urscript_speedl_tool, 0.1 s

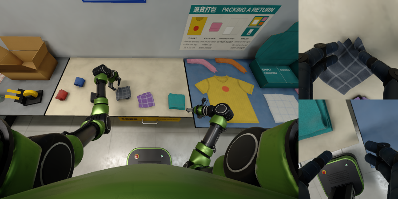R 310 774 304, 0 96 28, 96 7 -25, 53, tips 0 -35 145, 12 35 147, -12 35 147. L -270 807 549, -3 100 -5, 59 6 80, 32, tips 0 25 145, 12 -24 147, -12 -24 146. Base. Head 0 62. Camera 1665, 0 88 47, 100 0 0

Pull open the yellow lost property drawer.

speedl(in_tool([-0.049, -0.063, 0.001, -0.12, 0.12, -0.52]), a=5) # right
rq_move(171) # right
set_thumb([0.000, -0.088, -0.008]) # right
set_index([0.000, 0.088, 0.001]) # right
set_middle([0.000, 0.088, 0.001]) # right
speedl(in_tool([0.000, 0.000, 0.000, 0.00, 0.00, 0.00]), a=5) # left
rq_move(190) # left
set_thumb([0.000, 0.000, 0.000]) # left
set_index([0.000, 0.000, 0.000]) # left
set_middle([0.000, 0.000, 0.000]) # left
set_base([0.000, 0.000, 0.00])
set_head([0.00, 0.00])
